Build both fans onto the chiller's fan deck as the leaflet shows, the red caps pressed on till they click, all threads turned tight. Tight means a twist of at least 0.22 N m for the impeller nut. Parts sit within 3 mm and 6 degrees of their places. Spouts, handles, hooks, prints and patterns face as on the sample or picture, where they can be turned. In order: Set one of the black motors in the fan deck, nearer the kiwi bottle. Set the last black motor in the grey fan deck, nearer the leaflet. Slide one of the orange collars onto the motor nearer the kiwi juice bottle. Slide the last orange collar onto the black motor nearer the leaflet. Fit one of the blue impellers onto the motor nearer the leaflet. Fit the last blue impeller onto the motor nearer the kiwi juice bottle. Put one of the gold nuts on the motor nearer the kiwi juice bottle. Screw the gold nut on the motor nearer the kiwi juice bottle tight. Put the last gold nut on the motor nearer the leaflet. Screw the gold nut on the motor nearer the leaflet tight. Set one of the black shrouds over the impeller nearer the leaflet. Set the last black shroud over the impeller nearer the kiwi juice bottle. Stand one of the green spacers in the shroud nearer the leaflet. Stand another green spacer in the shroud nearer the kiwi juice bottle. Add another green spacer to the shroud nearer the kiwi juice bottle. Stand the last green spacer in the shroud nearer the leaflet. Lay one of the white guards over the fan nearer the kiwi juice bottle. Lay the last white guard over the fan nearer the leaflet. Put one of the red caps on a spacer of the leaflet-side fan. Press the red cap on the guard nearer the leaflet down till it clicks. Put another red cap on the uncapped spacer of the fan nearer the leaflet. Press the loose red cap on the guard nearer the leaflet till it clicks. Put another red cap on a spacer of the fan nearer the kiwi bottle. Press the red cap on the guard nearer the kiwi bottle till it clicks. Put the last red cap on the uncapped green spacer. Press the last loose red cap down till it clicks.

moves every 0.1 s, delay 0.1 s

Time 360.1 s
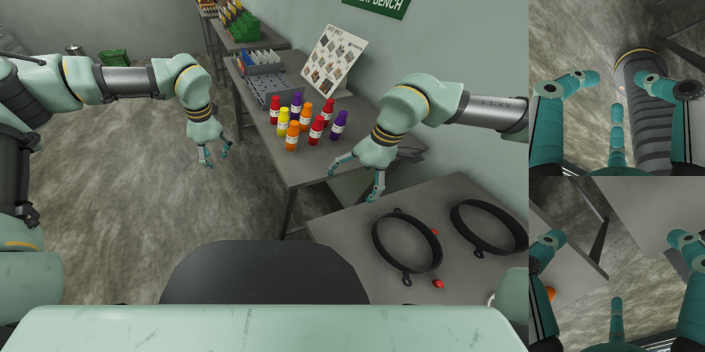C552 R570599324500600500425500434126t500429647i561535647m438536647e628535281 L458598346500600500593500536048t500532646i528484646m472484647e399529308 E500552

R570510487500512500500
R571511487500512500500
R571512487500513499500
R571512486500513499500
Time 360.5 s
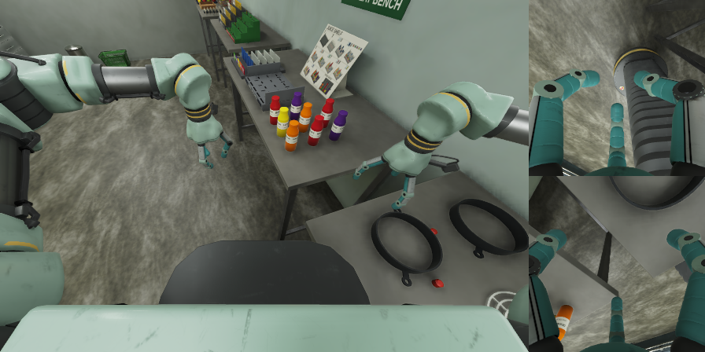C551 R588602322499600500419499442126t500429647i561535647m438536647e635539269 L458598346500600500593500536048t500532646i528484646m472484647e398529309 E500552

R571512486500513499500
R571512486500513499500
R571512486500514499500
R571513486500514499500
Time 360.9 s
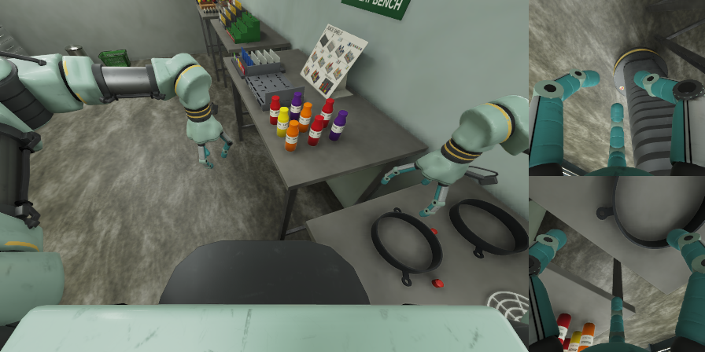C551 R610606318499600500411499454126t500429647i561535647m438536647e641543254 L458598346500600500593500536048t500532646i528484646m472484647e398529309 E500552

R571513486500514499500
R570513486500513499500
R570512486500513499500
R570513486500513499500
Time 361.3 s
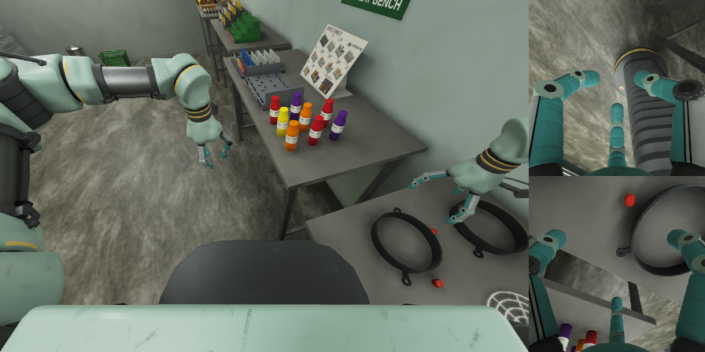C551 R635611314499600500405499469126t500429647i561535647m438536647e643547243 L458598346500600500593500536048t500532646i528484646m472484647e398529309 E500552

R571513486500513499500
R571513486501513499500
R571513487501513499500
R570512487500513499500
